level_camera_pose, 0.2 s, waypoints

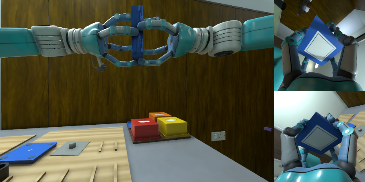R 15 -132 282, -100 0 2, 0 99 -12, 95, tips 0 -55 125, 54 0 124, 0 53 124, -55 0 124. L -10 -131 281, 100 -1 0, -1 -8 100, 95, tips 0 56 125, 54 0 124, 0 -52 124, -55 0 124. Base. Head 0 0. Camera 245, 0 0 100, 100 0 0
R504467321400500502500599488095t500500500i500500500m500500500r500500500 L498467320600499500499492600095t500500500i500500500m500500500r500500500 B500500500 E500500

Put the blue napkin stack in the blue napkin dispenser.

R504467320400500502500599488080t500502500i489501500m500489500r511501500 L498467320600499501499492600084t500498500i494502500m500506500r507502500
